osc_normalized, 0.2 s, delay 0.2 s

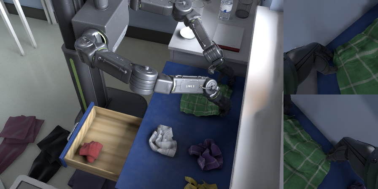R 681 -150 158, 0 0 -100, 99 13 0, 0, tips 12 33 106, 16 44 106, 5 42 107, -11 38 102, -23 40 91. L 675 54 130, 0 0 -100, -100 -9 0, 32, tips 13 -17 104, 18 -61 105, 3 -61 105, -11 -62 102, -23 -63 92. Base. Camera 606 -992 1217, -23 60 -77, 95 32 -3

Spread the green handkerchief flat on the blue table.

[0.000, 0.000, 0.000, 0.000, 0.000, 0.000, 1.00, 0.000, 0.000, 0.000, 0.000, 0.000, 0.000, 0.000, 0.000, 0.000, 0.000, 0.000, 0.000, 0.000, 0.000, 0.000, 0.004, 0.013, 0.086, 0.000, 0.000, -0.007, 0.21, 0.000, 0.000, 0.000, 0.000, 0.000, 0.000, 0.000, 0.000, 0.000, 0.000, 0.000, 0.000, 0.000, 0.000, 0.000, 0.000, 0.000, 0.000]
